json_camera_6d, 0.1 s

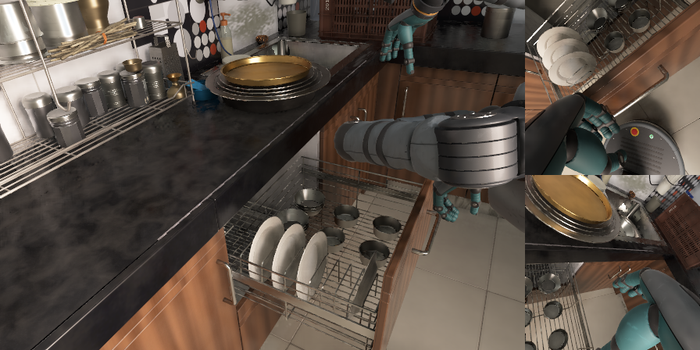R 325 -273 929, 6 84 54, -24 -51 83, 96, tips 15 -12 123, 21 106 124, 4 106 125, -13 107 122, -28 104 102. L 449 78 858, 44 86 27, 74 -17 -65, 24, tips 15 -27 124, 21 -66 125, 4 -66 126, -12 -67 122, -28 -69 110. Camera 1318, -6 -84 -54
{"right": {"position": [0.325, -0.273, 0.929], "rotation": [-0.969, 0.182, -0.168, -0.239, -0.510, 0.826], "gripper": 0.096, "thumb": [0.015, -0.012, 0.123], "index": [0.021, 0.106, 0.124], "middle": [0.004, 0.106, 0.125], "ring": [-0.013, 0.107, 0.122], "little": [-0.028, 0.104, 0.102]}, "left": {"position": [0.449, 0.078, 0.858], "rotation": [0.514, -0.486, 0.707, 0.739, -0.169, -0.652], "gripper": 0.024, "thumb": [0.015, -0.027, 0.124], "index": [0.021, -0.066, 0.125], "middle": [0.004, -0.066, 0.126], "ring": [-0.012, -0.067, 0.122], "little": [-0.028, -0.069, 0.110]}}

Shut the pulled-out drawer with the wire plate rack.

{"right": {"position": [0.324, -0.272, 0.929], "rotation": [-0.969, 0.182, -0.168, -0.239, -0.511, 0.826], "gripper": 0.096, "thumb": [0.015, -0.012, 0.123], "index": [0.021, 0.106, 0.124], "middle": [0.004, 0.106, 0.125], "ring": [-0.013, 0.107, 0.122], "little": [-0.028, 0.104, 0.102]}, "left": {"position": [0.455, 0.121, 0.885], "rotation": [0.514, -0.490, 0.704, 0.735, -0.170, -0.656], "gripper": 0.024, "thumb": [0.015, -0.027, 0.124], "index": [0.021, -0.066, 0.126], "middle": [0.004, -0.066, 0.126], "ring": [-0.012, -0.067, 0.122], "little": [-0.028, -0.069, 0.110]}}
